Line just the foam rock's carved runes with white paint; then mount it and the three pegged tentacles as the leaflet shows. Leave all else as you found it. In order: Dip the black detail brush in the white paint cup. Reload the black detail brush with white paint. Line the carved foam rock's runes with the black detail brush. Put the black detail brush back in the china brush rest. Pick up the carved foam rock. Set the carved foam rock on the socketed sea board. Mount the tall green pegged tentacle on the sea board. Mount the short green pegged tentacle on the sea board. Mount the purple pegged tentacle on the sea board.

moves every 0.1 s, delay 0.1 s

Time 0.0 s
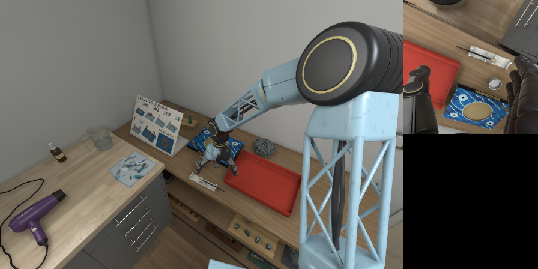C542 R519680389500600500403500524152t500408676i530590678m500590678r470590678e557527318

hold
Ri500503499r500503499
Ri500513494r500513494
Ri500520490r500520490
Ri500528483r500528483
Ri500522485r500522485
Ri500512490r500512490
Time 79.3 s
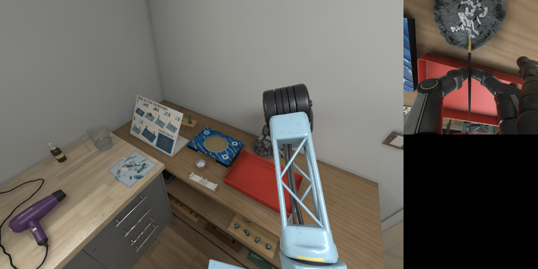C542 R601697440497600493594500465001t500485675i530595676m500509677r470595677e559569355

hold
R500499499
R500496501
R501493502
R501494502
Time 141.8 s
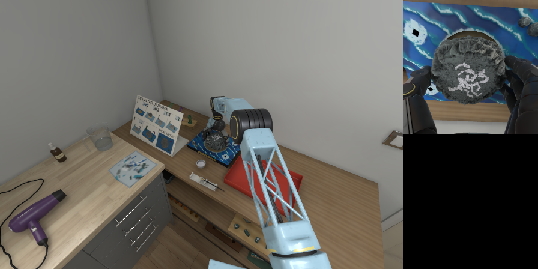C542 R524706471500600499418501558140t500415675i530571678m500579678r470570678e540593365

hold
R500501500
R500504500
R500505500
R500505500
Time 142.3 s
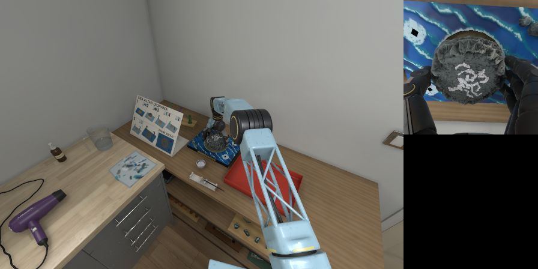C542 R524707471500600499418500558140t500415675i530571678m500579678r470570678e540594365

R500504499
R501504499
R501503500
R500500500
hold
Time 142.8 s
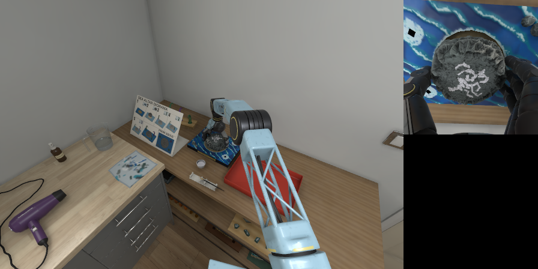C542 R524709471500600500418500558140t500415675i530571678m500579678r470570678e540595366

hold
hold
hold
hold
Rt500512503i500495501m500497501r500494501
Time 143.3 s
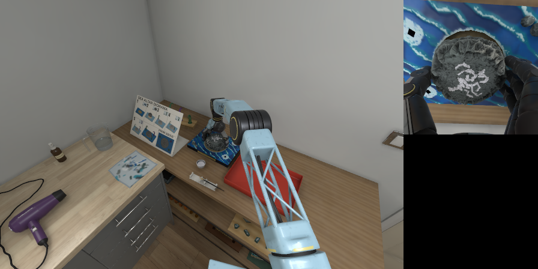C542 R524708471500600499418500558140t500415675i530571678m500579678r470570678e540595365

Rt500505501i500498500m500499500r500497500
Rt500499500i500501500m500501500r500501500
hold
Rt500499500i500501500m500501500r500501500
Rt500499500i500501500m500501500r500501500
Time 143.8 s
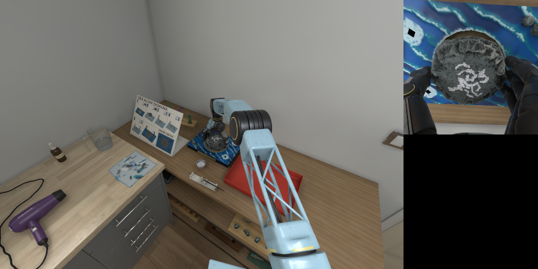C542 R524709471500600499418500558143t500414675i530573678m500580678r470571678e540595365

Rt500498500i500502500m500502500r500502500
Rt500496500i500507500m500506500r500507500
Rt500496501i500510501m500505501r500510501
Rt500495501i500509501m500510498r500516500
Rt500494499i500512499m500510497r500514499
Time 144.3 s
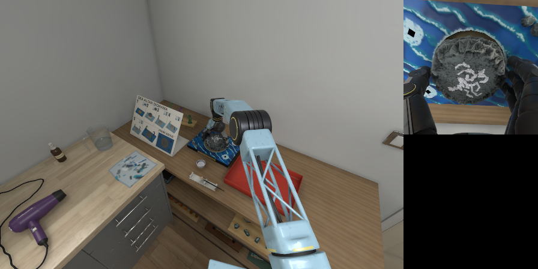C542 R524709471500600499418500558151t500410675i530578678m500585678r470575678e540595365

Rt500496499m500507497
Rt500499499m500503499r500504499
Ri500502499m500499501
Rm500498502
hold
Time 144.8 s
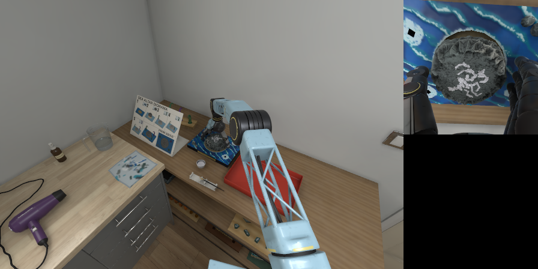C542 R524709471500600499418500558152t500405674i530592677m500595675r470592677e540595365

Rm500498501
hold
Rt500500501
R501499500t500504502i500501500m500497501
R501495500t500509502i500497501m500494501r500497501
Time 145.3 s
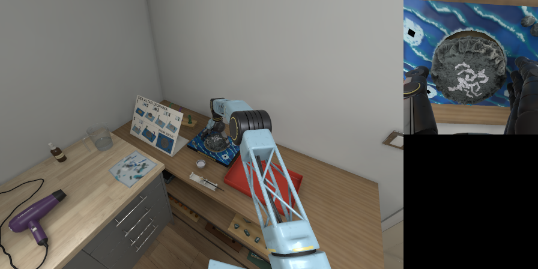C542 R524709471500600499418500558152t500405674i530592677m500592677r470592677e540595365

R500489500t500512501i500493501m500491500r500493501
R500478499t500510500i500490501m500490500r500490501
R500466499t500509499i500490500m500490499r500489500
R501458497t500508500i500490500m500490500r500490500
R501457493t500507500i500490500m500489500r500490500
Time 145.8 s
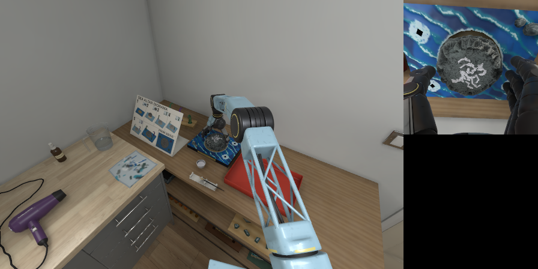C542 R524700471500600500418500558137t500419676i530582678m500579678r470582678e540590364

R502461484t500506500i500489500m500489500r500490500
R503465476t500505500i500489500m500489500r500489500
R504474473t500506500i500489500m500489500r500488500
R503483476t500507500i500489500m500489500r500488500
R502493486t500508499i500488500m500488500r500488500
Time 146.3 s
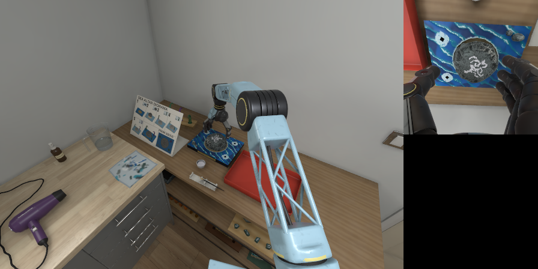C542 R525681462500600500418500558112t500428676i530566678m500563678r470565678e542570356

Rt500508499i500488500m500488500r500489500
R500500499t500509500i500488500m500488500r500489500
Rt500509500i500489500m500488500r500489500
Rt500510500i500488500m500488500r500488500
Rt500511500i500488500m500488500r500488500
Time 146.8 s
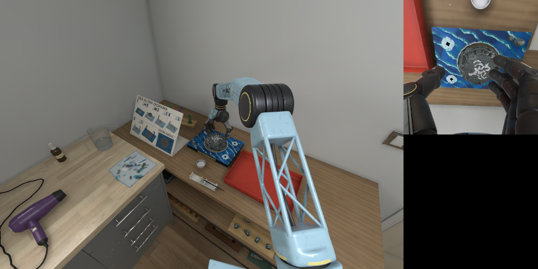C542 R526680458500600499418500558083t500439676i530549678m500545678r470548678e542566353

R502500500t500511500i500488500m500488500r500488500
R503500500t500511500i500488500m500489500r500488500
R502500500t500511500i500489500m500495500r500489500 B500500501
Rt500511500i500495500m500496500r500495500 B500500502
R500500500t500512500i500496500r500496500 B500500503
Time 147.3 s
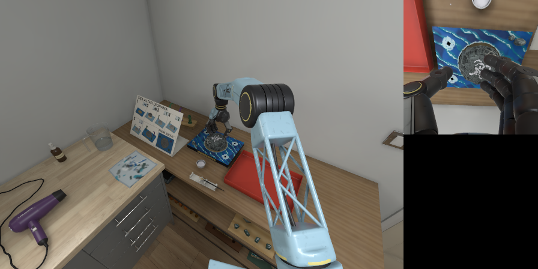C542 R527680459500600499418500558052t500454676i530531678m500529678r470531678e542566353

R502500500500501500500t500512500 B500500504
R504500501t500501500 B500500505
R505500501t500503499i500497500m500498500r500497500 B500500505
R506500500t500502500i500499500m500499500r500501500 B500500505
R508499500500501500500t500505500i500501500m500501500r500501500 B500500505
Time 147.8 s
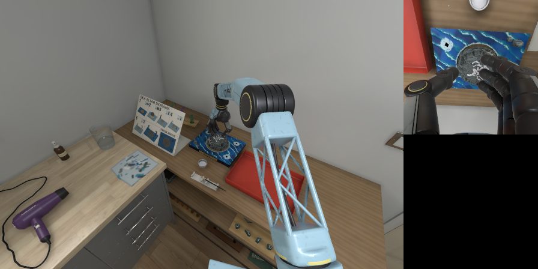C542 R528680459500600499419500559040t500464676i530527678m500527678r470527678e543566353

R509499501t500505500i500501500m500501500r500501500 B500500506
R509500501500501500500t500501500m500500499r500499500 B500500507
R508500501500501500500t500503499i500498499m500498499r500498499 B500500508
R510500501500502500500t500502500i500501500m500500501r500501500 B500500508
R512499501i500501500m500501501r500501500 B499500509
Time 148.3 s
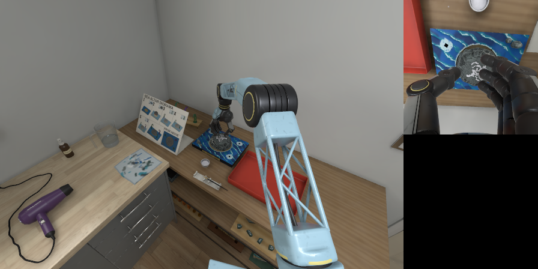C542 R532680459500600499420500560034t500469676i530527678m500526677r470527678e545566353

R514500501500502500500 B499500509
R513500501 B500500510
R514500501500502499500 B500500511
R516500501500502499500 B500500511
R517499500500502500500 B500500511
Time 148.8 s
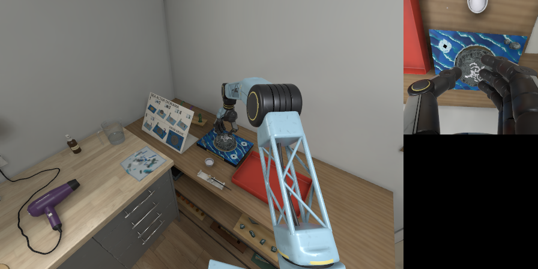C542 R538680460500600499422501562033t500470676i530527678m500527678r470527678e548566353

R519499501500502500500 B500500512
R518501502500502500500 B500500513
R517500501500502500500 B500500514
R520499500500503500500 B499500514
R523500500500503500500 B499500514
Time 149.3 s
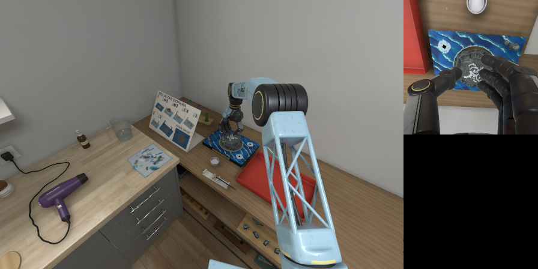C542 R547680460500600499424501565033t500470676i530527678m500527678r470527678e552566354

R523500500500503500500 B500500515
R522500500500503500500 B500500516
R523500500500503500500 B500500516
R525499499500503500500 B500500516
R526499499500503500500 B500500517
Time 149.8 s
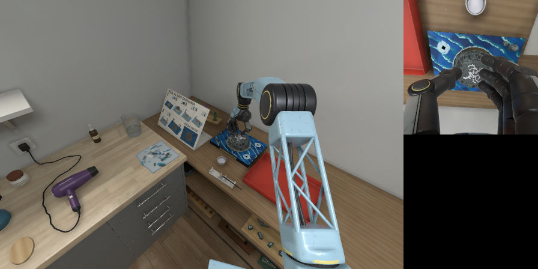C542 R559680460500600499428501569033t500470676i530527678m500527678r470527678e558566354

R525500499500503500500 B499500517
R525500498500503500500 B499500518
R527499498500504500500 B500500518
R529500499500504500500 B500500519
R529500498500503500500 B500500519
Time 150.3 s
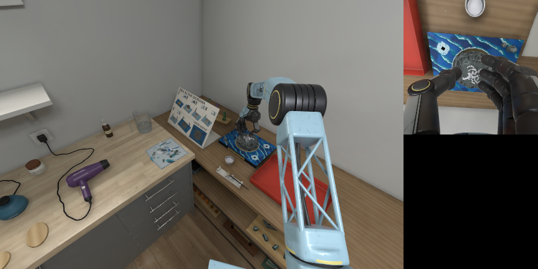C542 R571680460500600499431501573033t500470676i530527678m500527678r470527678e563566354

R529500496500503500500 B499500520
R530500496500504500500 B499500520
R531500496500504500500 B500500521
R532500495500504500500e510500498 B500500521
R532500495500504500500e510500498 B500500521
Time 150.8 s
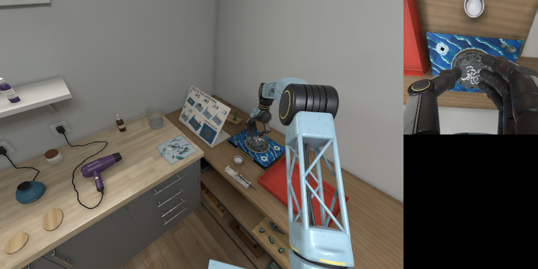C542 R588680458500600499437501578033t500470676i530527678m500527678r470527678e571566353

R533500494500504499500 B499500522
R534499494500504499500 B500500522
R533500493500505500500 B500500522
R534500493500505500500 B500500523
R534500492500504500500 B499500524
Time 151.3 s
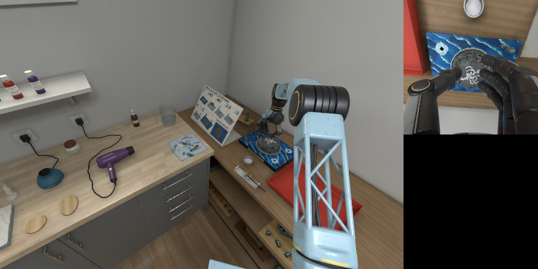C542 R605680455500600499443501582033t500470676i530527678m500527678r470527678e578566351

R534499491500504500500 B499500524
R536500490500505500500 B499500523
R537500489500505500500 B500500524
R536500488500505500500 B500500524
R535500488500504500500 B500500525
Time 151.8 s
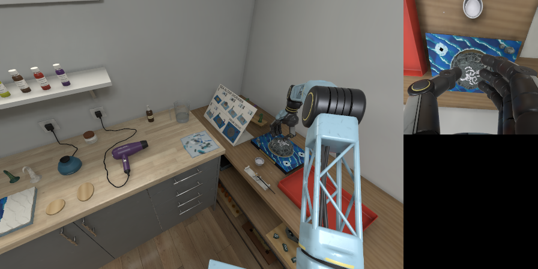C542 R623680450500600499450501587033t500470676i530527678m500527678r470527678e587566349

R536500487500505500500 B499500525
R537500487500505500500 B499500525
R537500486500505500500 B499500525
R537500485500505499500 B500500526
R537500484500505499500 B500500526
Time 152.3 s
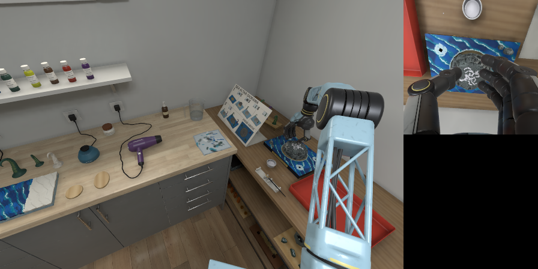C542 R642680443499600499458500591033t500470676i530527678m500527678r470527678e596567346

R536499483500505500500 B500500526
R537500482500505500500 B499500526
R537500482500505500500 B499500526
R537500481500505500500 B499500526
R537499480500505500500 B500500527
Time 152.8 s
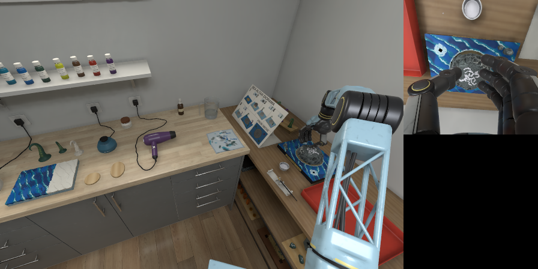C542 R661680434500600499466501594033t500470676i530527678m500527678r470527678e605567343

R537500479500505500500 B500500527
R535500479500505500500 B500500527
R536500478500506500500 B499500527
R536499476500506499500 B499500527
R535500475500505500500 B499500527
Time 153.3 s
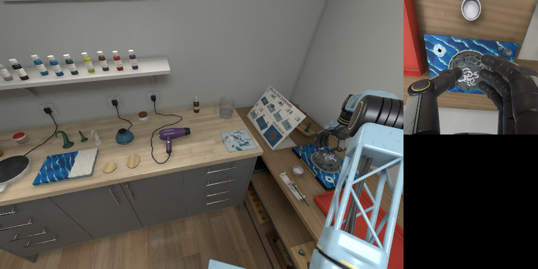C542 R679680423499600499475500597033t500470676i530527678m500527678r470527678e614568337

R535499475500505500500 B500500527
R535500475500506500500e514503492 B500500527
R534500474500506500500 B500500527
R533500473500505500500 B499500527
R533499472500505500500 B499500527
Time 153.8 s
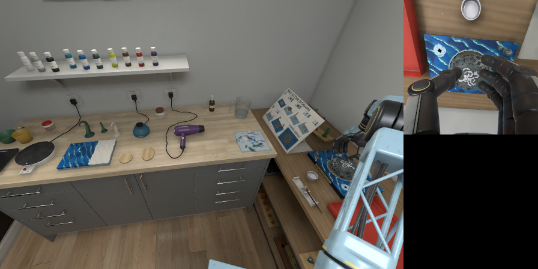C542 R697680410499600499485500599033t500470676i530527678m500527678r470527678e622569332

R533500472500505499500 B499500527
R531500472500505499500 B500500527
R531500471499506500500 B500500527
R531500470499506500500 B500500527
R530501470500505500500 B499500527
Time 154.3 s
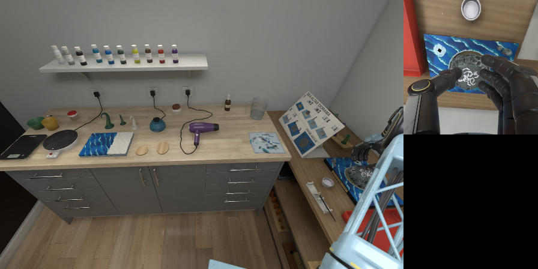C542 R714679395500600499494501600033t500470676i530527678m500527678r470527678e631570326

R530500469500505500500 B499500527
R529499468500505500500 B499500527
R529500468500506500500 B500500527
R527500468500506500500 B500500527
R526499467500505500500 B500500526
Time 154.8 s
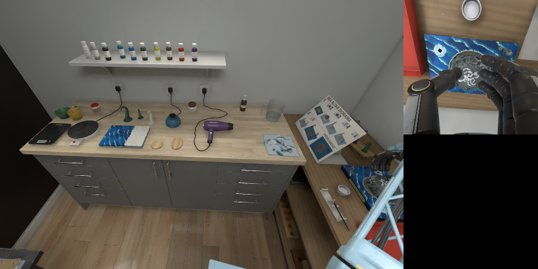C542 R729680379499600499504501600033t500470676i530527678m500527678r470527678e639572319

R526499466500505500500 B499500526
R525499466500505499500 B499500526
R524500467500505499500 B499500526
R523500467500505500500 B500500525
R523500466500505500500 B500500525
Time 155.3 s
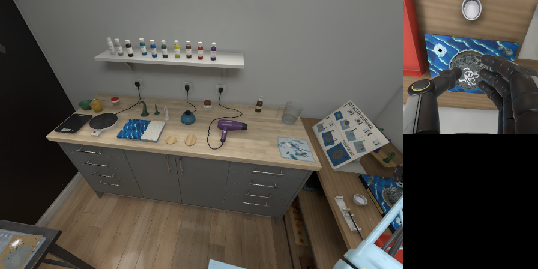C542 R742680362500600500513500599033t500470676i530527678m500527678r470527678e645572311

R523500465500505500500 B500500525
R521500466500505500500 B499500525
R520500465500505500500 B499500525
R519501466500505500500 B499500525
R519499466500505500500 B500500524
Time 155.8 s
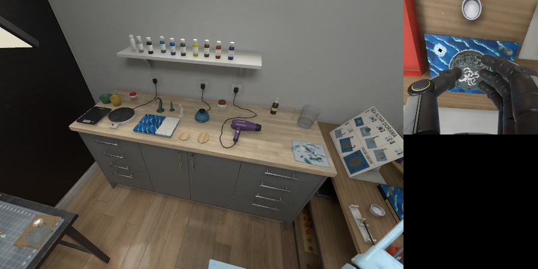C542 R753680344499600500522500598033t500470676i530527678m500527678r470527678e652574302

R518500466500505500500 B500500523
R518500465500505500500 B500500523
R516500465499505500500 B499500523
R515499467499505500500 B499500523
R514499467500505499500 B500500523
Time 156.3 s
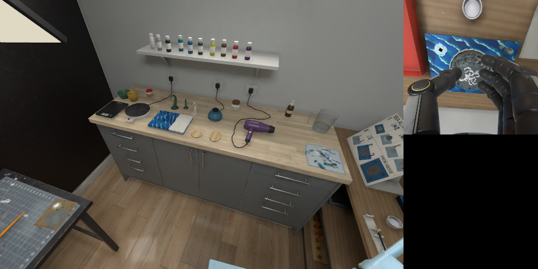C542 R762680328499600500530500595033t500470676i530527678m500527678r470527678e657576295

R514500467500504499500e506501488 B500500522
R513500467500504500500 B500500521
R512500467500504500500 B499500521
R512500466500505500500 B499500521
R511500468500504500500 B500500521
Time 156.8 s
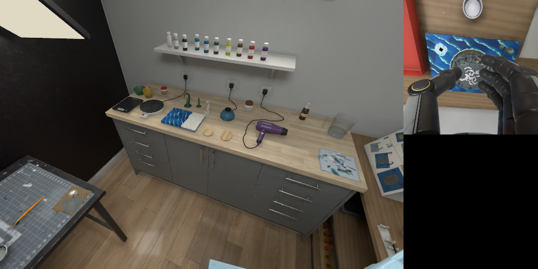C542 R769680309499600500538501592033t500470676i530527678m500527678r470527678e661577286

R510500469500504500500 B500500520
R510500470500504500500 B500500520
R509499468500504500500 B499500519
R509499469500504500500 B500500519
R508500470500504500500 B500500518
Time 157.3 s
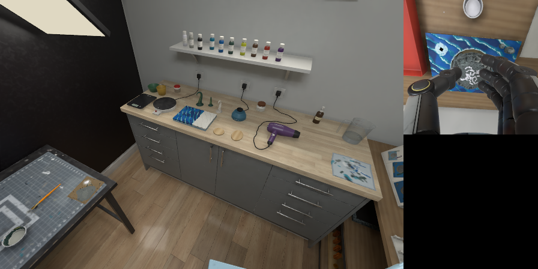C542 R775680292499600500545500589033t500470676i530527678m500527678r470527678e665579278

R507500472499504500500 B500500518
R506500471499504500500 B499500517
R506500471500504500500 B499500517
R506500472500503500500 B500500516
R505500474500503500500 B500500516
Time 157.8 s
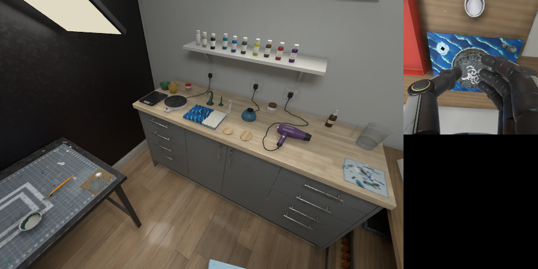C542 R778680277499600499551501586033t500470676i530527678m500527678r470527678e667581271

R504500476500503500500 B500500515
R504499475500503499500 B500500515
R504499475500503499500 B500500514
R503499478500503500500 B499500514
R503500478500503500500 B499500514
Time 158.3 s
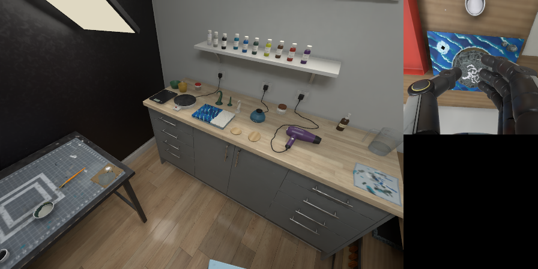C542 R781680264500600500556501583033t500470676i530527678m500527678r470527678e669581264

R503500478500503500500 B500500513
R502499479500503500500 B500500512
R502500479500503500500 B500500511
R501500480500502500500 B500500511
R501500482500502500500 B500500510
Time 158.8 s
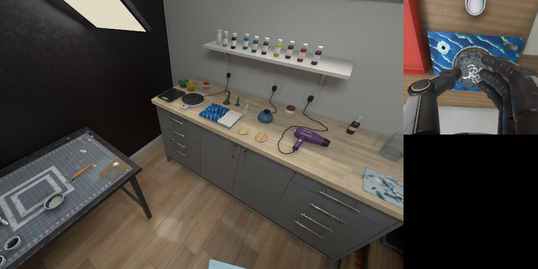C542 R782680254499600500560501580033t500470676i530527678m500527678r470527678e670583259

R501499484500502500500 B500500510
R501499482500502500500 B500500509
R501500484500502500500 B499500509
R501500486500502500500 B499500508
R501500486500502500500 B500500508
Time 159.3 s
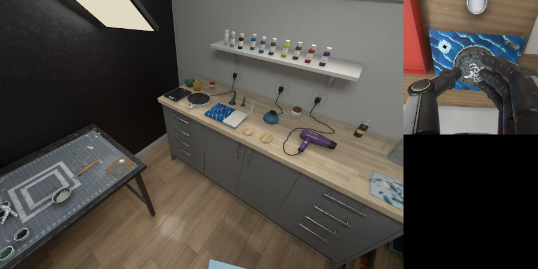C542 R783680244499600500563501578033t500470676i530527678m500527678r470527678e671584254

R500500486 B500500507
R500500488500502500500 B500500506
R500499489 B500500505
R500499490 B500500505
R500500491499501500500 B500500505
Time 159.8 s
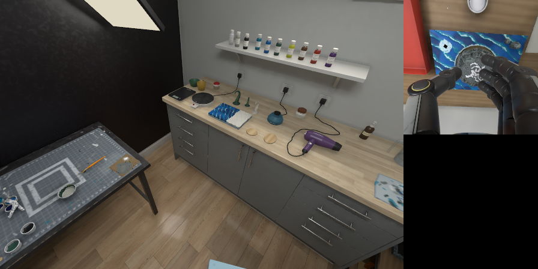C542 R783680237499600500566500575033t500470676i530527678m500527678r470527678e671584250

R500500491 B500500504
R500500492500501500500 B500500503
R500500493
R500500495500501500500 B500500502
R500500496
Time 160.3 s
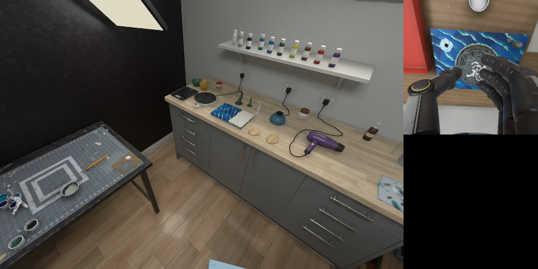C542 R783680233499600500567501575033t500470676i530527678m500527678r470527678e672585248

R500499497
R499499496
R499499497
R499500498 B501500498
R500500498 B502500497
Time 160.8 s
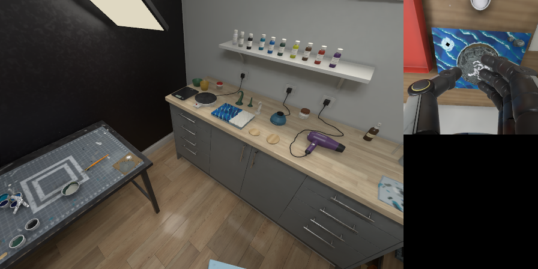C542 R783680231499600500567501574033t500470676i530527678m500527678r470527678e672585247

B503500496
R499500500 B503500495
R498499502 B503500494
R498499503 B504500494
R499499504500499500500 B505500493
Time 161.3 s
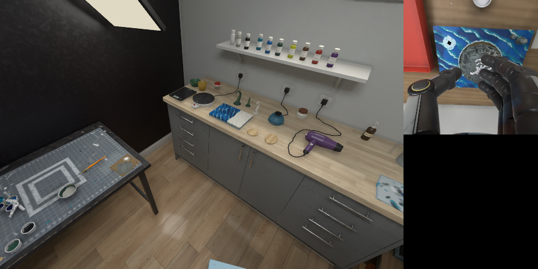C542 R783680230499600500567501574033t500470676i530527678m500527678r470527678e671585247

R499500505500498500500 B505500492
R498500506 B506500491
R497500506500499500500 B506500491
R498500508500498500500 B507500490
R498500508500498500500e498497508 B507500489
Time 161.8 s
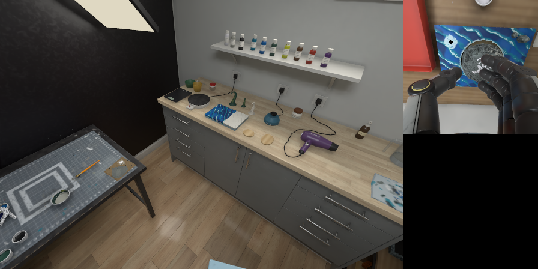C542 R782680233499600500566501576033t500470676i530527678m500527678r470527678e671583249

R497499507500498500500 B508500488
R497499509500498500500 B508500488
R497499510500498500500 B509500487
R497500511500498500500 B509500486
R496500511500497500500 B510500485
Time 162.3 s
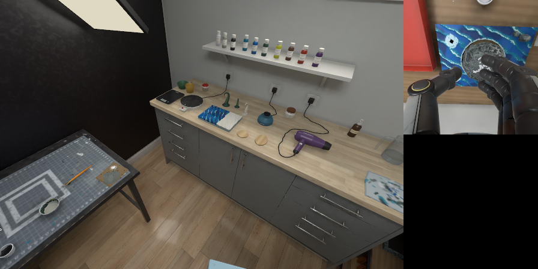C542 R781680238499600500563501578033t500470676i530527678m500527678r470527678e670581252

R496500511500497500500 B510500485
R496499512500497500500 B511500484
R495500513500497500500 B511500483
R495499513500497500500 B512500482
R495499514500497500500 B512500482
